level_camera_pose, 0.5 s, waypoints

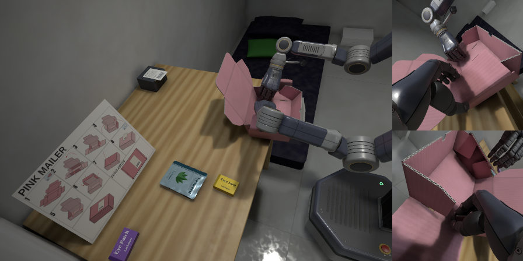R 236 814 860, -20 98 6, -32 -1 -95, 0, tips 15 39 124, 21 50 125, 4 51 125, -12 53 122, -28 55 109. L 166 727 640, -14 95 26, -33 20 -92, 58, tips 15 -10 124, 21 -84 126, 4 -83 125, -13 -84 122, -27 -86 109. Base. Camera 1613, -10 76 65, 99 14 0
R559704465480598506468499405000t500500500i500500500m500500500r500500500l500500500 L541682410486595526467520408058t500500500i500500500m500500500r500500500l500500500 B500500500

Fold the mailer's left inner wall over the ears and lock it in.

R559706465483598505468499405000t505538478i498477489m501491494r500494500l500494500 L541693413485592537465530411050i500503499l499500499
